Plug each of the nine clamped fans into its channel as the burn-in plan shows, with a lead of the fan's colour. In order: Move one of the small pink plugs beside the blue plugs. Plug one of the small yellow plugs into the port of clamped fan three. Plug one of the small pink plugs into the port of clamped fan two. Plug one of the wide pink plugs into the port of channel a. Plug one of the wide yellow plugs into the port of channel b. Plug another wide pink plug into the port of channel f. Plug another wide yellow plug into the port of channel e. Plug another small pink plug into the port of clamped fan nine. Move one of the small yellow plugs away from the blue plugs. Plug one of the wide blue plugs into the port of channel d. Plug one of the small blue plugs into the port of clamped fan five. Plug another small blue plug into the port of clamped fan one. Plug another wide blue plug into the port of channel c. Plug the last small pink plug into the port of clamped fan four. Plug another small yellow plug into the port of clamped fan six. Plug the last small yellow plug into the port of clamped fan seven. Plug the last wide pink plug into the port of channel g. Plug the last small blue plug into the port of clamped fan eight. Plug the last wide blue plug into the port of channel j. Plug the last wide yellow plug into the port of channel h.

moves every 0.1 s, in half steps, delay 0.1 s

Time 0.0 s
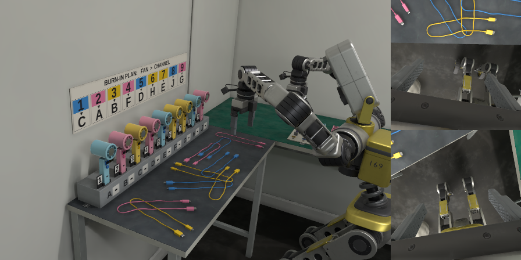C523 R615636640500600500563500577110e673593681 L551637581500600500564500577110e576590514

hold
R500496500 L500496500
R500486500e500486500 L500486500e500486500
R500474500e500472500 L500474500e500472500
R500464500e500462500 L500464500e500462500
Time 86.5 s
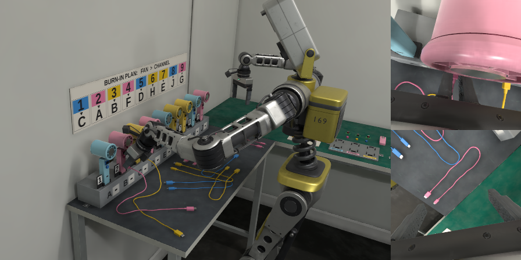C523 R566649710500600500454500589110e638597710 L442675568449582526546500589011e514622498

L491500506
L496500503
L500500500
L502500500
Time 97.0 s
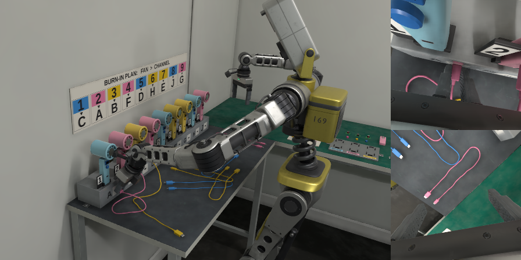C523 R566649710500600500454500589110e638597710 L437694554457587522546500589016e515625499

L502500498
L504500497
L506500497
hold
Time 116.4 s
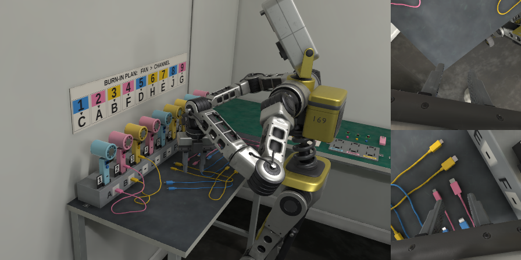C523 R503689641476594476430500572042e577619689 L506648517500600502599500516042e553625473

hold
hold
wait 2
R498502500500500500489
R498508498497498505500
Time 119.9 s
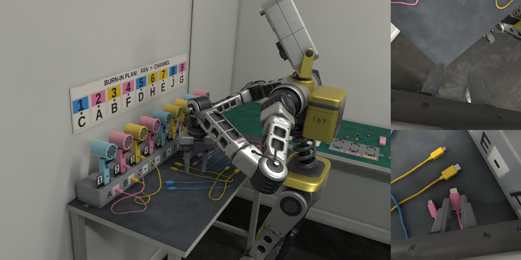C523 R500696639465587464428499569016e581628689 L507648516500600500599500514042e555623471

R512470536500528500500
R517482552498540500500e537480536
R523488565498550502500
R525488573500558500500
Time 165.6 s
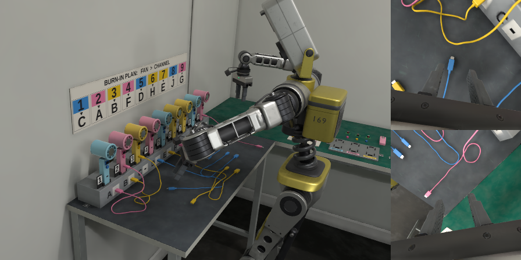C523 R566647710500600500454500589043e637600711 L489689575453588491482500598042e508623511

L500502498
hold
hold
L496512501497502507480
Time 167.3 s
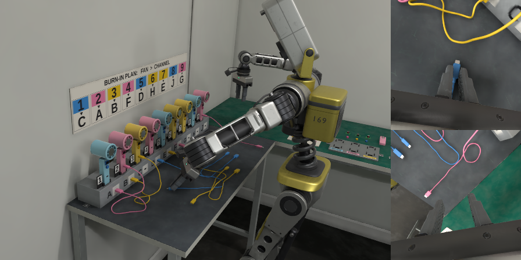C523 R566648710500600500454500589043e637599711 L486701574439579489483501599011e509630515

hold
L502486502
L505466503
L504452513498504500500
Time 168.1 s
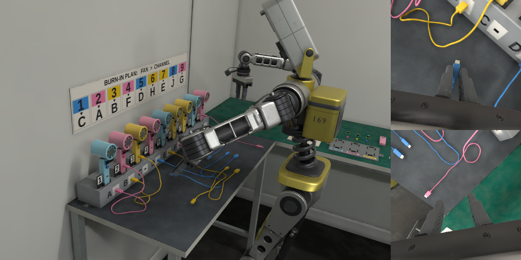C523 R566648710500600500454500589043e637600711 L488686586438579498498501600011e505625520

L503466611502538498500
L502474617502540498500e483490568
L504478617500542500500e485486567
L504476605500538500500e490486561
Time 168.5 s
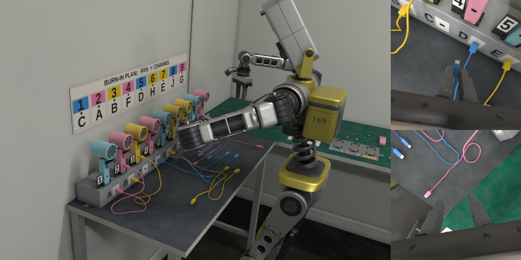C523 R566648710500600500454500589043e637600711 L488680612441579517528501596011e501623534

L501476589502532500500e494486548
L488480571502522500500
L477486553502514500500
L469492534
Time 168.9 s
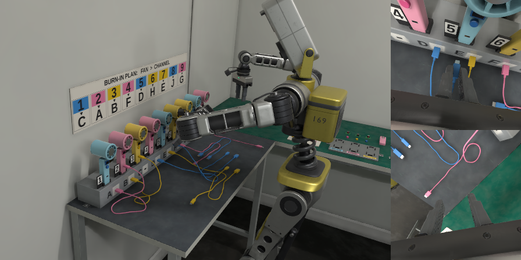C523 R566647710500600500454500589043e637599711 L487676627445579527544500590011e501621542

L469498520500502500500
L481500509
L494500503
hold
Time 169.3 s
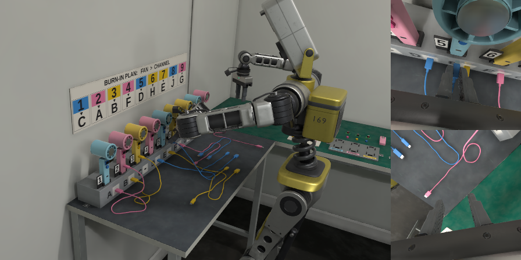C523 R566648710500600500454500589043e637600711 L482676631446579528546500589011e501620545

hold
L492496503
L483494505
L483496507
L487500506502502502500
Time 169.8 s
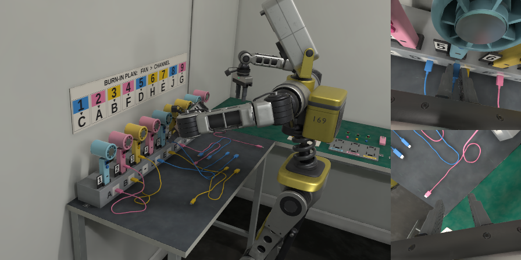C523 R566648710500600500454500589043e637600711 L480675631446579528546500589011e500620546

L489502506
L488502502500500500500
L490500504
L487500506
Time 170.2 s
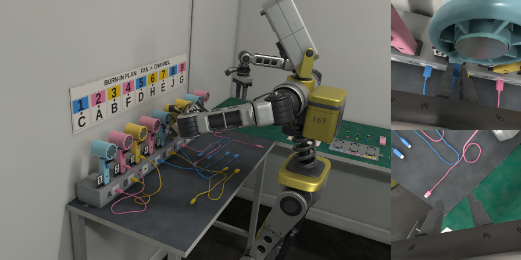C523 R566647710500600500454500589043e637600711 L478675633446579529546500589011e500620546

L483500509
L481500509
L479500510
L479500510
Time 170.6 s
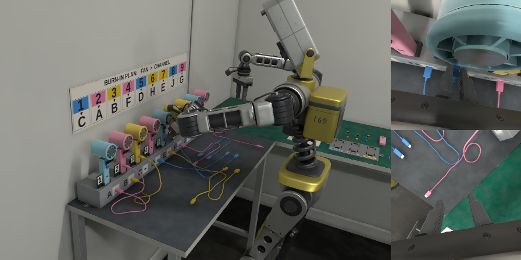C523 R566647710500600500454500589043e637600711 L477675633447580528546500589011e501620547

hold
hold
L491500506e498494502
L496500503
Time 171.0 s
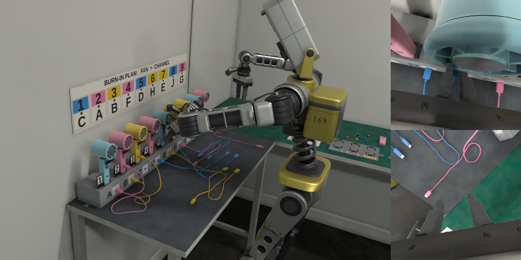C523 R566647710500600500454500589043e637600711 L476675633447580528546500589011e500619547

L500500500
L504500499
hold
L504500499
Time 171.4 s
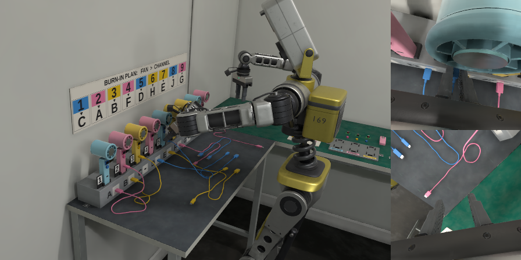C523 R566648710500600500454500589043e637600711 L476675633446579528546500589011e500619547

hold
hold
L504500499500500500513
hold
hold
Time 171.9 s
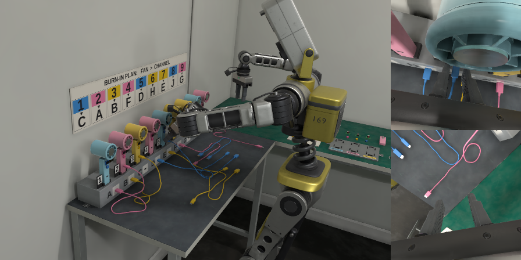C523 R566647710500600500454500589043e637600711 L477675633445579529546500589024e500619547

hold
L502494498
L509482492
L519470493500498500500
L532466495500494498500
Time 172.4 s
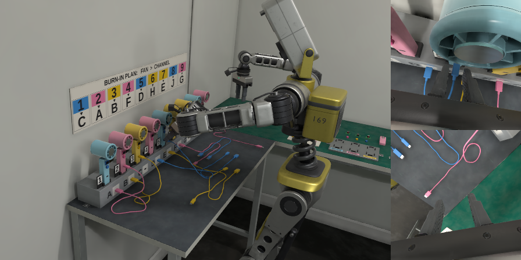C523 R566648710500600500454500589043e637600711 L478672632445579529546500589024e500618546

L545478500499486496518
L557498513497476496500
L571512524497466494500e517516578
L585514534496456490500e529518599
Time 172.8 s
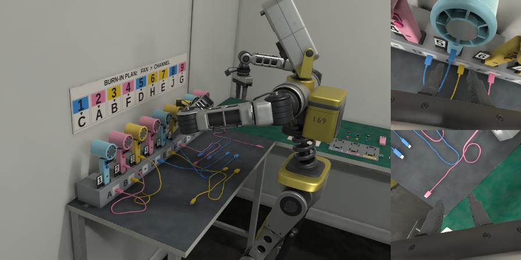C523 R566647710500600500454500589043e637600711 L489669633444580520533500594042e502619556

L598514538498448488500
L606516541498444488500
L604530539500448488500
L593550535500452490500
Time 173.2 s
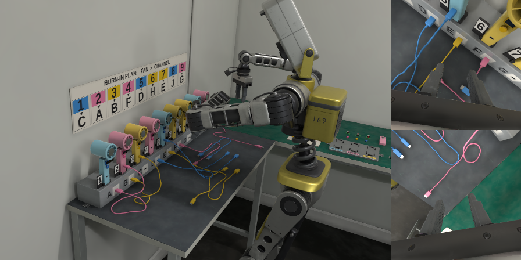C523 R566648710500600500454500589043e637600711 L508672641447585499499500600042e511625574

L578562527501460494500
L561562522503470495500
L541552515503478495500e541520527
L528538511501486496500
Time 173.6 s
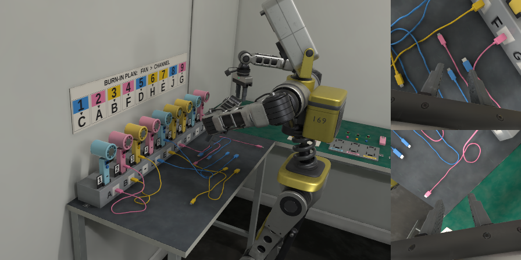C523 R566648710500600500454500589043e637600711 L526684647454588484468500595042e526634588

L517522507502492498500
hold
hold
L498500500
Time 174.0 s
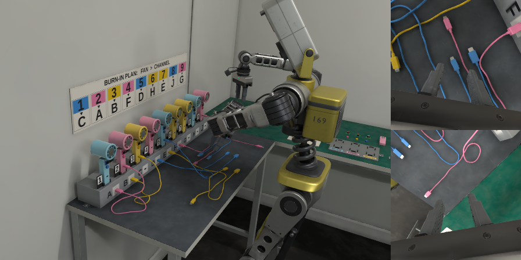C523 R566648710500600500454500589043e637600711 L530690649457588482461500592042e530635591

hold
R500502500
R500508500e500506500 L500498500e498504500
R500516500e500516500 Le496510501
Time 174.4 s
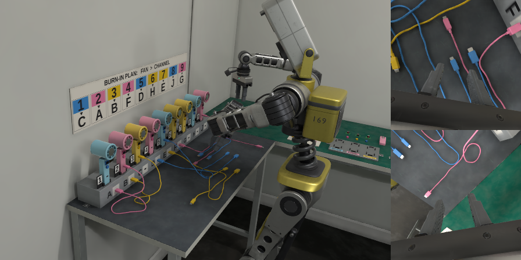C523 R566648710500600500454500589043e637600711 L530690649457589482461500592042e530636591

R500524500e500524500 Le492516501
R500530500e500530500 Le492518501
R500532500e500536500 Le492520503
R500534500e500536500 Le492522503
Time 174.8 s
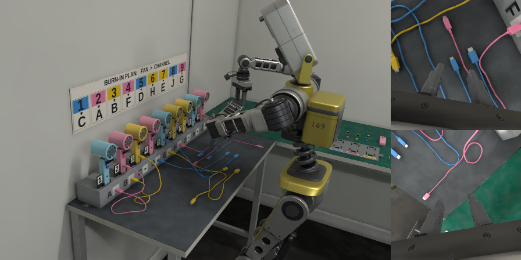C523 R566654710500600500454500589043e637605711 L530690649457589482461500592042e529638591

R500538500e500538500 Le492524503
R500534500e500536500 Le494522503
R500530500e500532500 L500500500e494520503
R500526500e500524500 Le496514503
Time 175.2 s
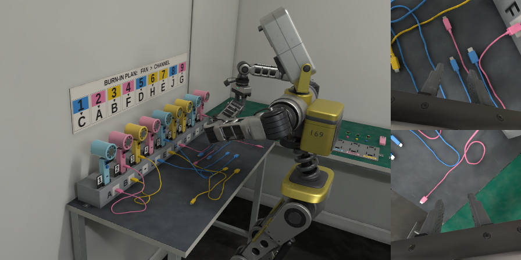C523 R566662710500600500454500589043e637614711 L530690649457589482461500592042e527645591

R500518500e500518500 Le496508503
R500510500 L500502500
hold
hold
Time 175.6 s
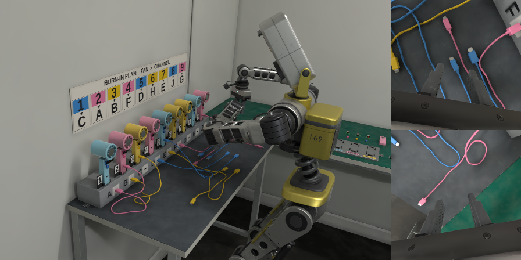C523 R566665710500600500454500589043e637617711 L530690649457588482461500592042e527646592

hold
R500500500
hold
L500504500498498502483
L498510498497492507500
L493520497494486511500e515498514
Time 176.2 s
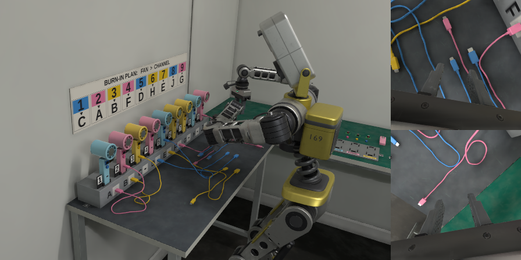C523 R566665710500600500454500589043e637617711 L530691649456588481460500592027e528646593

L487532496491480516500e526498524
L487534496491478516500e532502523
L491530495492482514500
L493526497495488509500
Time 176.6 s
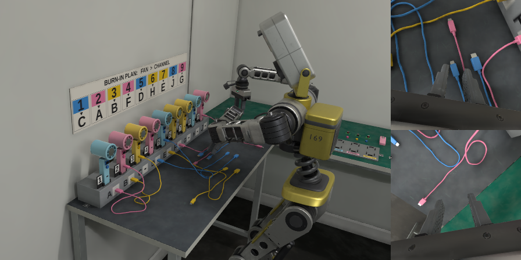C523 R566665710500600500454500589043e637617711 L527696648451582470448501585025e532646596

L496524499
L498518498
hold
hold
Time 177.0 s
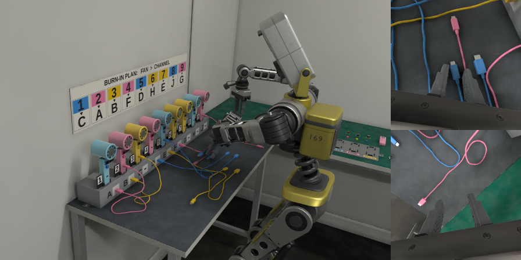C523 R566665710500600500454500589043e637617711 L526701648449579465444500583025e536647598

hold
L500506498500500498494
hold
hold
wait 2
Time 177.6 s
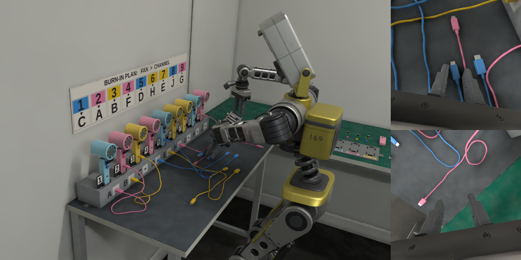C523 R566665710500600500454500589043e637617711 L527701648449579466444500583019e536648597

hold
hold
L498502500500500500500
L498502500500500500495
hold
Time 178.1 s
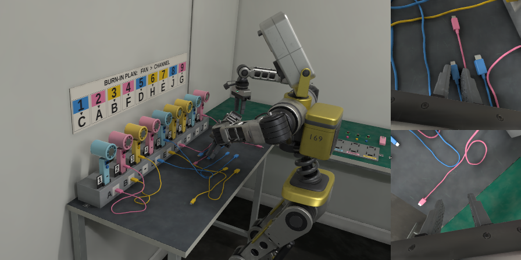C523 R566665710500600500454500589043e637617711 L526701647449579465443500582019e536647598

hold
hold
L500502500500500500493
L500502500500500500493
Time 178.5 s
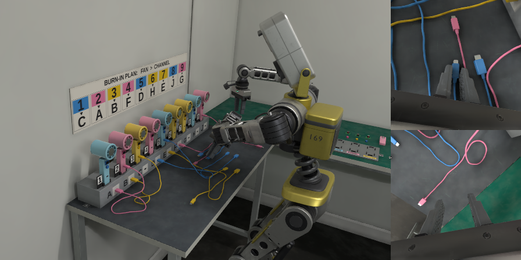C523 R566665710500600500454500589043e637617711 L526701647449579465443500582012e536647598

L500502500500500500494
L500502500500500498494
L500502500500500498494
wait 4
L502486502
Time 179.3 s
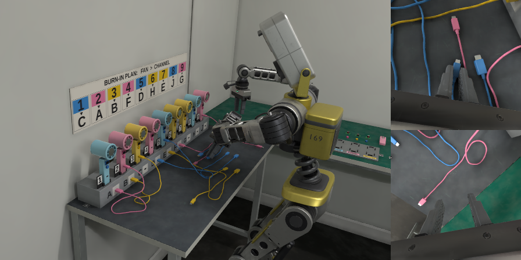C523 R566665710500600500454500589043e637617711 L526701647449579465443500582011e536647598

L502466502e486476502
L494454491500504500500e463456496
L484452476500508500500e447452485
L466456455498512500500e428452460
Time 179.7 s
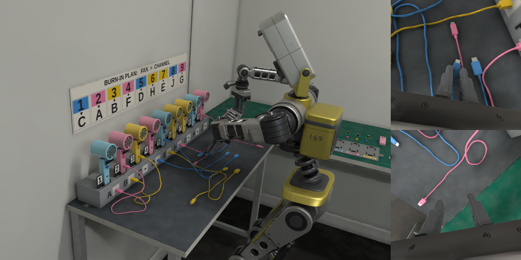C523 R566665710500600500454500589043e637617711 L526695647449579466445500583011e532642598

L450458433498518500500e412444438
L438458419500522500500e407432421
L432456410500524500500e415438405
L431458406498526498500e427450393
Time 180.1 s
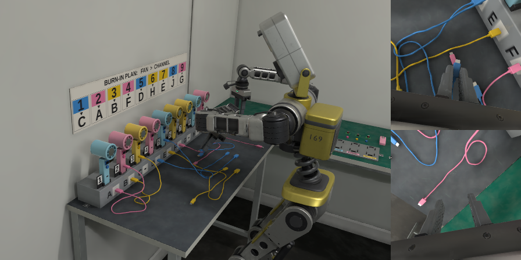C523 R566665710500600500454500589043e637617711 L514684631444579475459500591011e509627579

L429464405498526498500e439460381
L427472403500526500500e451462370
L424480401500526500500e464462360
L426488401498528500500
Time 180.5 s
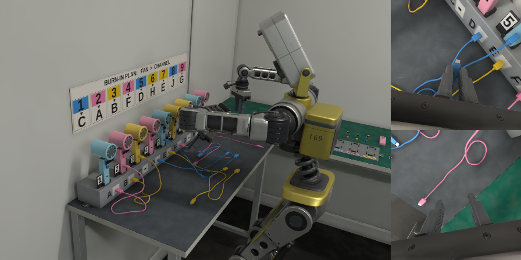C523 R566665710500600500454500589043e637617711 L500678613440579485475500597011e500620559

L427492403498528500500
L427496403500528500500
L424500401500528500500e536488342
L424500399500526502500e552490355
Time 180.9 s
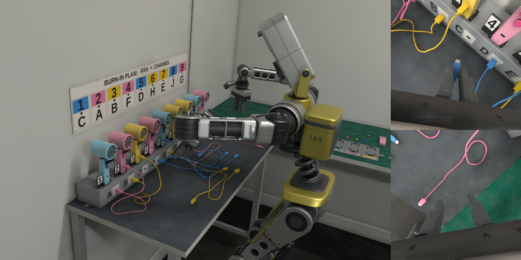C523 R566665710500600500454500589043e637617711 L482676588439579500500501600011e501615516

L426500401500526502500
L426500401500528500500
L426498399498528500500
L426498401498528500500
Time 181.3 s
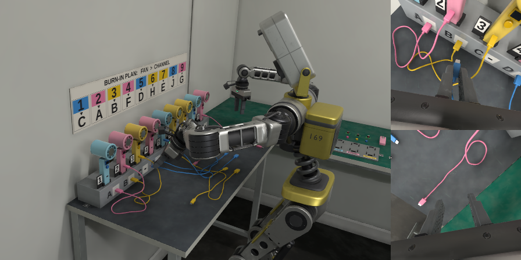C523 R566665710500600500454500589043e638616711 L465676566440579513521500598011e517616489

L427498403500528500500
L432496410500526500500
L440496425500522502500
L445498453500516502500
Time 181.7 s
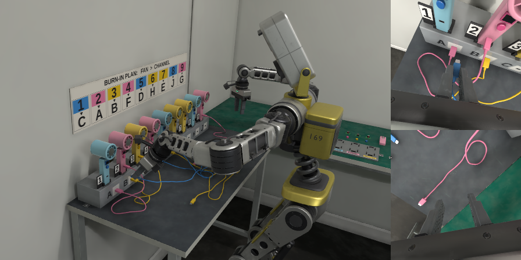C523 R566665710500600500454500589043e638616711 L450675546444579525540500592011e528617480

L450500478498510500500
L458500501498506500500
L467500512
L481500509
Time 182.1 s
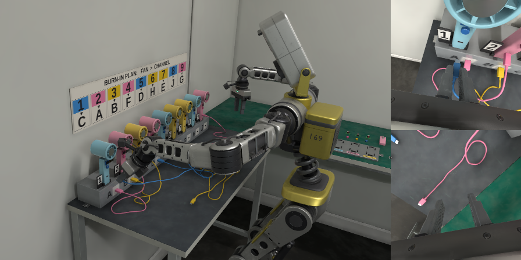C523 R566665710500600500454500589043e637616711 L440675542446579528546500589011e525617482

hold
L500500500
hold
hold
L490498504
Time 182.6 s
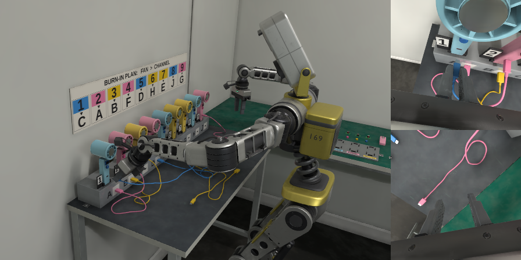C523 R566665710500600500454500589043e637616711 L438675543445579528546500589011e523616484

L483494509
L483496509
L487500506
L491502506
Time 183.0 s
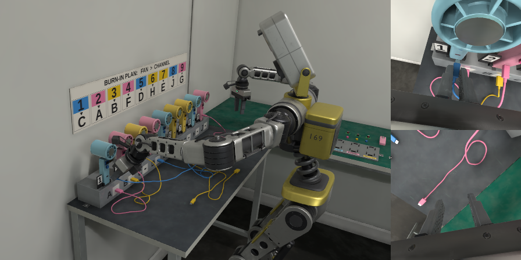C523 R566665710500600500454500589043e637616711 L435675545445579528546500589011e520616486

L491502506
L489502504
L489500504
L487498506
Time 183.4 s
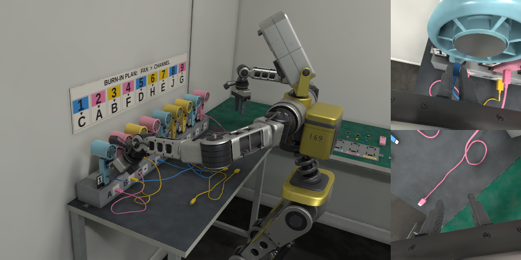C523 R566665710500600500454500589043e637616711 L433675546445579528546500589011e519616488

Re500500502 L485498509e490492512
L483498509e492492512
L483498509e491498510
Le497500505
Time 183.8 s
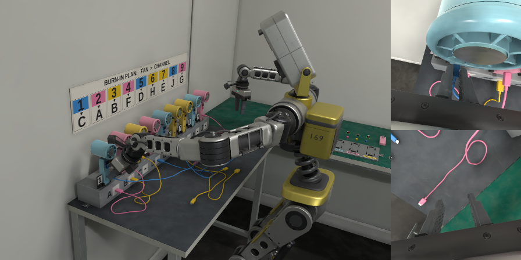C523 R566665710500600500454500589043e637617711 L432675546447580528546500589011e517615489

L491498506
L496498503
L502500500
L506500499
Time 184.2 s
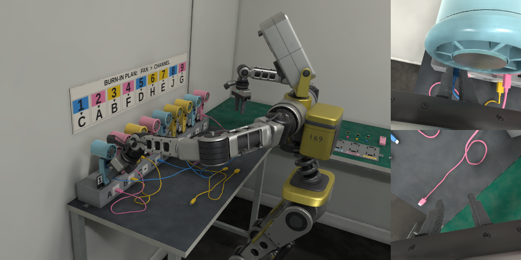C523 R566665710500600500454500589043e637617711 L431675546446579528546500589011e518615489

L508500499
hold
L508498499
hold
hold
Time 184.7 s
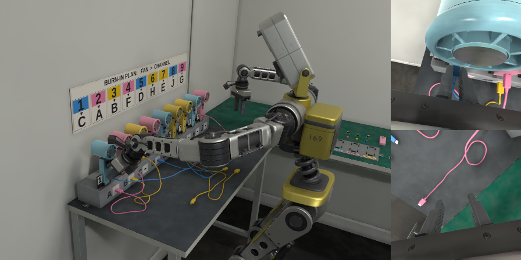C523 R566665710500600500454500589043e637617711 L431675546445578528546500589011e518615488

L502498500500500500500
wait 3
L500500500
hold
hold
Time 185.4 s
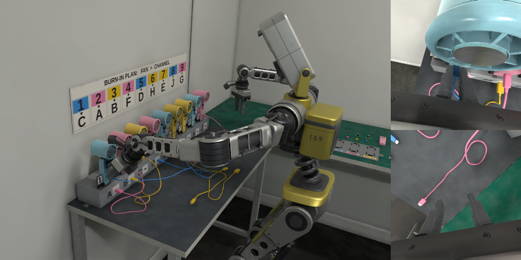C523 R566665710500600500454500589043e637617711 L431675546445578528546500589011e518615489

hold
L500500500500500500513
hold
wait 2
L502496500
